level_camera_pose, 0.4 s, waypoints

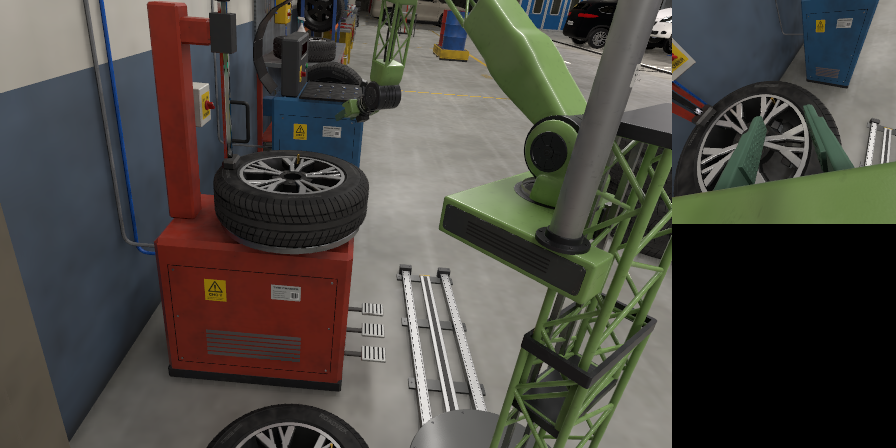R 56 413 1658, -45 50 74, 86 0 52, 50. Base. Camera 1500, 3 45 89, 100 -6 0
R514603664455550574586500552050 B500500500

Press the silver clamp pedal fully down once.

R514603665456550574586500552050 B438553411
